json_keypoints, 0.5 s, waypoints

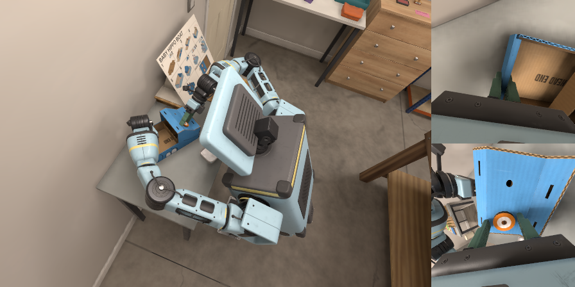R 486 -84 1012, 24 61 -75, -5 -77 -64, 58. L 612 66 906, 0 0 -100, -50 -87 0, 9. Base. Camera 227 457 1881, 8 -49 -87, -93 -36 12
{"right": {"points": [456.5, -157.4, 1102.1, 487.5, -53.8, 1036.9, 483.6, -113.5, 986.9]}, "left": {"points": [612.0, 66.1, 1025.5, 604.4, 53.8, 905.5, 618.8, 78.7, 905.5]}, "base": [0.0, 0.0, 0.000]}

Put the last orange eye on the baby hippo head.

{"right": {"points": [461.6, -259.9, 1139.2, 488.9, -167.6, 1057.6, 482.5, -234.1, 1017.4]}, "left": {"points": [612.0, 66.0, 1026.3, 606.7, 57.4, 906.3, 616.8, 74.7, 906.3]}, "base": [0.0, 0.1, 0.000]}
